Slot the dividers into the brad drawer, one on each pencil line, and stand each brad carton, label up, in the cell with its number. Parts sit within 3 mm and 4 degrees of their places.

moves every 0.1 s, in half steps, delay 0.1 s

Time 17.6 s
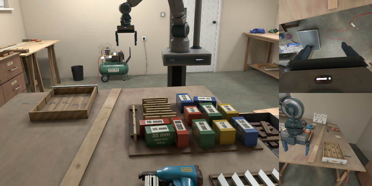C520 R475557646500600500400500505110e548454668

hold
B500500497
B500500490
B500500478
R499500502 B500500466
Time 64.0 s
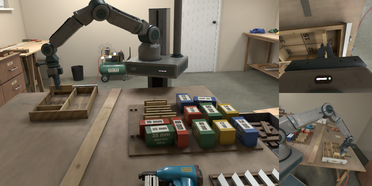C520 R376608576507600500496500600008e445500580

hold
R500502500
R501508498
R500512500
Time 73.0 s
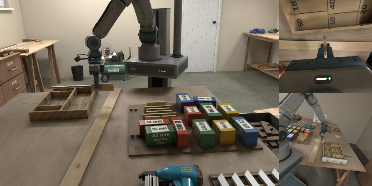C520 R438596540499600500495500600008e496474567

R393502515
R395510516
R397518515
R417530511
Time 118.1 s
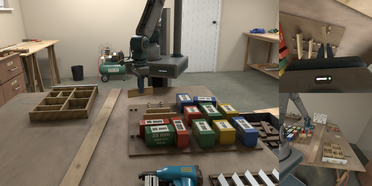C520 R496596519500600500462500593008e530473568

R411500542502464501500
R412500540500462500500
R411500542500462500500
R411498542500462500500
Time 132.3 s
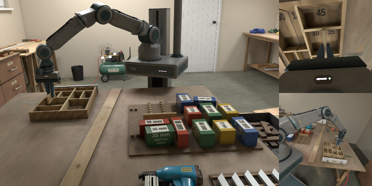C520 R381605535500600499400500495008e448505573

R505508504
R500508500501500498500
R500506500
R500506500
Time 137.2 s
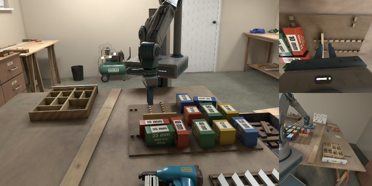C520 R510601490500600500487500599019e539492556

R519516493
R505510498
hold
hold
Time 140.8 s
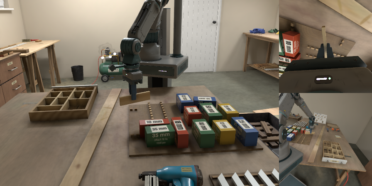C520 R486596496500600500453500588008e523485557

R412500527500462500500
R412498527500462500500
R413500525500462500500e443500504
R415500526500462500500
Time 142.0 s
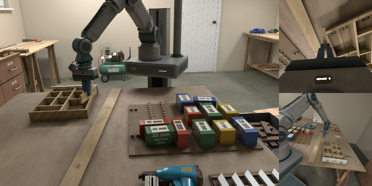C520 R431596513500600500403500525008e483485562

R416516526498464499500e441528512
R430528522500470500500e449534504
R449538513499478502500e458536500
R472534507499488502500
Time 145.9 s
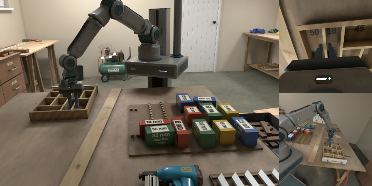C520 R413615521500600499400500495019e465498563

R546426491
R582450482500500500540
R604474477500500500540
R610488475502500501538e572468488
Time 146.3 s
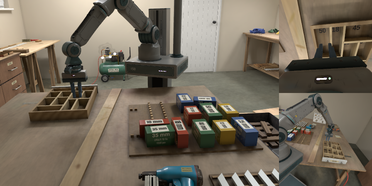C520 R422600520500600499400500495030e473487566

R611496476e571476485
R611500476e568480488
R611500478e564484491
R609500477e565486494
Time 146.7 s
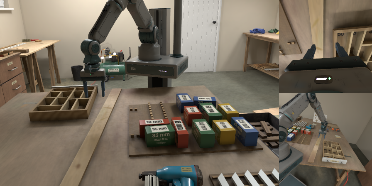C520 R445599514499600499400499495068e488481564

R611500476e563490493
R611500476e563492494
R610498475e564494495
R609500477
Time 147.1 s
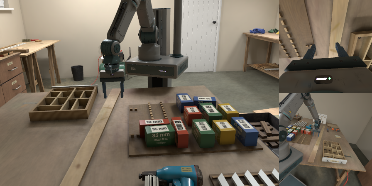C520 R468599509499600499400499495068e502478562

R611500476
R611500476
R610500475
R610500475
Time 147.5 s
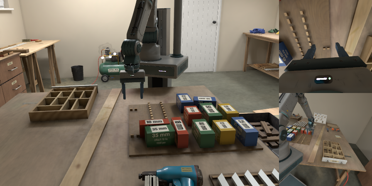C520 R491599504499600499400499495068e515478562

R611500476
R611500478
R609500477e564518500
R609500477
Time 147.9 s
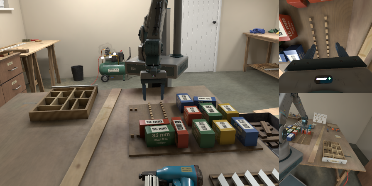C520 R515599499499600500400499495068e528480562

R611500476
R610500475500502500500
R609500477
R610500475
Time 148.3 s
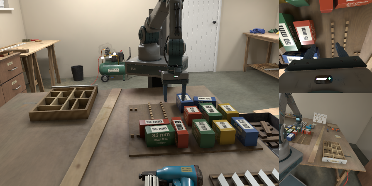C520 R538599494499600500400499495068e540484562

R610500475
R607502476
R596500480
R577500484
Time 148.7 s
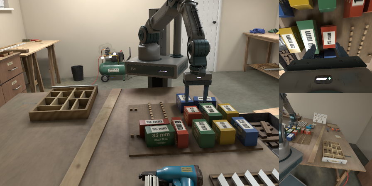C520 R561599489499600500400499495068e551492562

R550500488
R528500493
hold
hold
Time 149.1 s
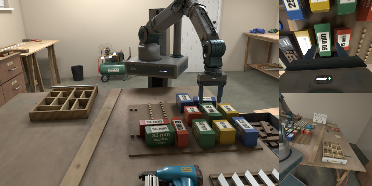C520 R573599486499600500400499495068e556497561

hold
R500500500
hold
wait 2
R502508501
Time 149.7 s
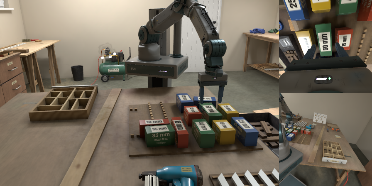C520 R573599486500600500400500495068e556497561

R502520501
R504534502e510520494
R501542503e511524492
R501538503e506522492
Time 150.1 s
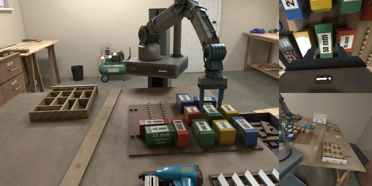C520 R574604486500600500400500495068e557499560

R500530500e503518493
R500516500e504510497
R500510500
hold
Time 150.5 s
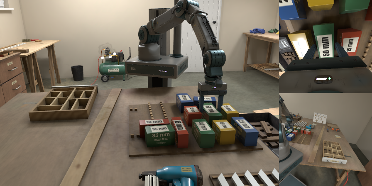C520 R574610486500600500400500495068e558503559

hold
R500500500501500498460
R499500502500500500460
R497500501500500500460
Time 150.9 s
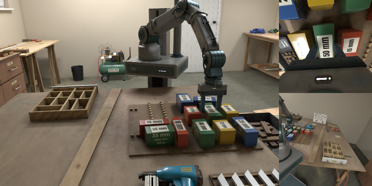C520 R574610486500600500400500495055e558504559

R500500500500500500490
R500498500500500500490
R500486500500500500490
R500468500
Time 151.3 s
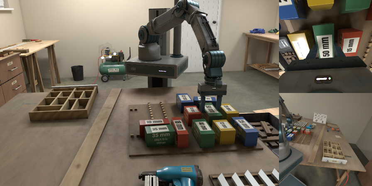C520 R574610486500600500400500495056e558504559

R498434499
R493408501
R465406508
R434426517
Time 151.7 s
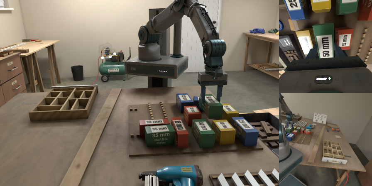C520 R573596486500600500400500495056e557497561

R407454522
R398474524
R392488526
R392494526e458466509
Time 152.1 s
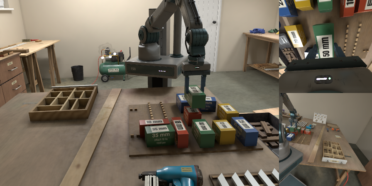C520 R554588491500600500400500495056e548484565

R391496528
R391496528
R390496527
R390496525
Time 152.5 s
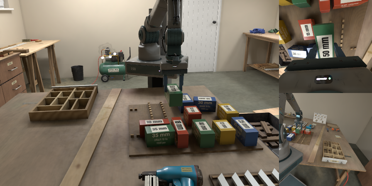C520 R531588497500600500400500495056e538477567

R392496526
R391496528
R390496527
R390496525
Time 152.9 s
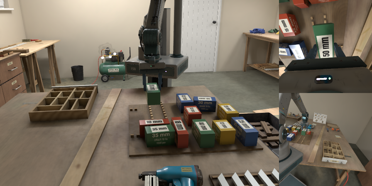C520 R508588502500600500400500495056e526473567

R392496526e451494501
R392496526
R391496528
R391496528
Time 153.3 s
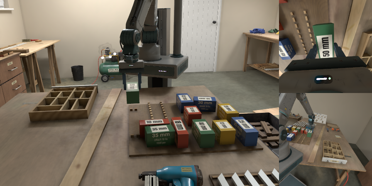C520 R485588507500600500400500495056e515472568

R391496528
R392496526
R390496525
R390496525
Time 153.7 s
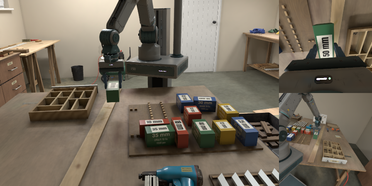C520 R462588513500600500400500495056e502472568

R392498526e445514500
R392498526e445518500
R392502526e442522501
R394506527499500502500e439524502
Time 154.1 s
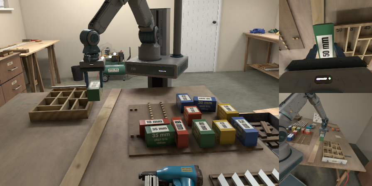C520 R439588518500600500400500495056e490475568

R412516522e445526500
R432522516e455528496
R463520509e471522495
R485514504e487512496
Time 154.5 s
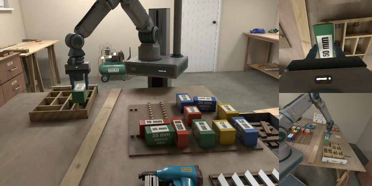C520 R422593523500600500400500495056e478481568

R499506502e497506496
Re501502498
hold
hold
hold
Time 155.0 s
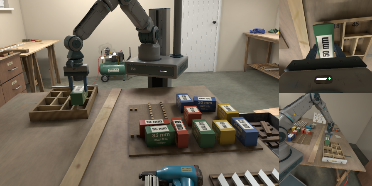C520 R421594523499600500400499495056e476483567

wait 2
R501502507
R502510514
R500516513
R500518504
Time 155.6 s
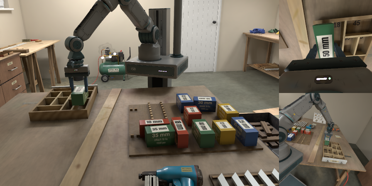C520 R422596525499600500400499495056e476482567

R500524500
R500530500
R499538502
R499544502
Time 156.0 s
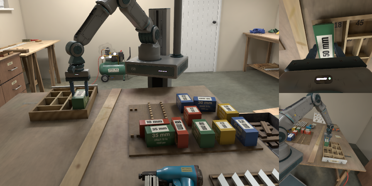C520 R422602525499600500400499495056e474485566

R500538500
R502528501
R502514501
R500506500
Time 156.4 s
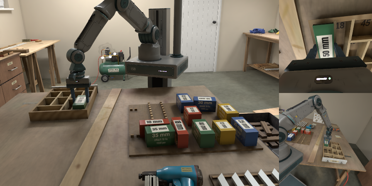C520 R422610525499600500400499495056e472490564

hold
hold
R500500500500500500510
R500500500500500500503
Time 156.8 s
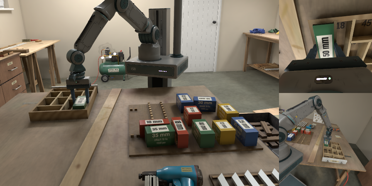C520 R421611525500600500400500495057e472491564

R500498500
R500476500
R506452501
R534444494
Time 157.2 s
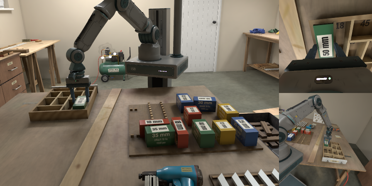C520 R421608524500600500400500495059e472490564

R566456487
R592474480e566464496
R606486478500500500510
R613496477
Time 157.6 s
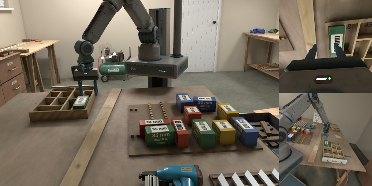C520 R436600522499600500400499495061e482481566

R613498477
R611500476
R611500476
R613500477
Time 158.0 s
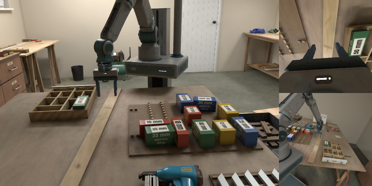C520 R460599516499600499400499495069e496477564

R613500477
R611500476e571498496
R611500476
R613500477
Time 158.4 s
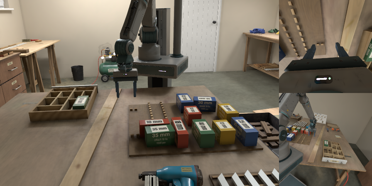C520 R483599511499600500400499495069e510475564

R613500477
R611500476
R611500476
R611500476
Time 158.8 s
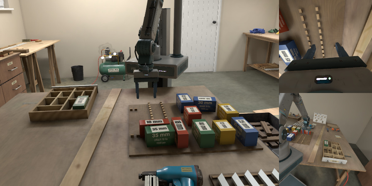C520 R507599506499600500400499495069e523476564

R613500477e566518501
R614500475e568520502
R613500477
R611500478
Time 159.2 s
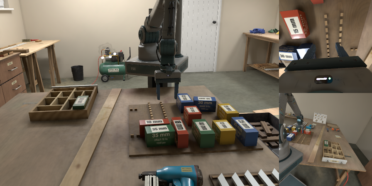C520 R531599501500600500400500495069e537479564

R610500475
R612502474
R611502476
R611500478
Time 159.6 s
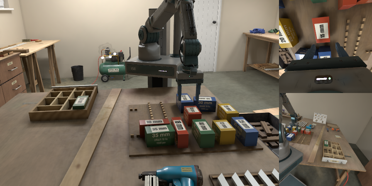C520 R554600496500600500400500495069e549485565

R611500476
R612500474e552552498
R610500475e550558497
R598500480
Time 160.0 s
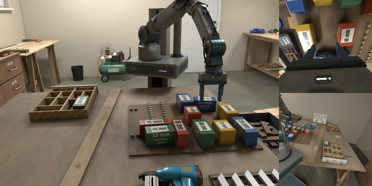C520 R578600491500600500400500495069e559494565

R581500483
R553500487
R528500493
R510500498
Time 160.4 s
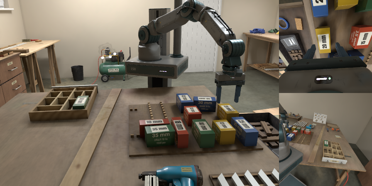C520 R593600488500600500400500495069e566504564

hold
hold
hold
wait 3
R500514500
